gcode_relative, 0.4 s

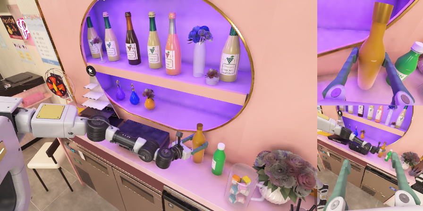R 421 -331 413, 40 89 -21, 87 -31 38, 124. L 899 178 142, 88 43 -21, 44 -90 0, 71. Camera 583 -468 843, 14 83 -55, 98 -21 -7

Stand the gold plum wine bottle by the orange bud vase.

T2 G91 G1 X-0.2 Y0.2 Z0.5 A0.0 B0.0 C0.0 S53.5
